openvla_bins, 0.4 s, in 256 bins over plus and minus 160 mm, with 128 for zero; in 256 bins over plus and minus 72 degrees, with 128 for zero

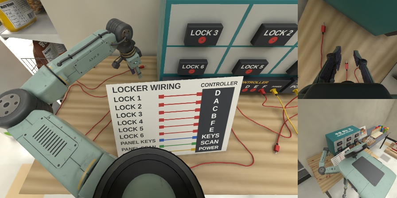R -58 -132 690, 17 40 90, 55 72 -42, 36. Base. Head 0 53. Camera 563, 0 -60 -80

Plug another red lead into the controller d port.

129 72 182 120 137 136 76 128 128 128 128 128
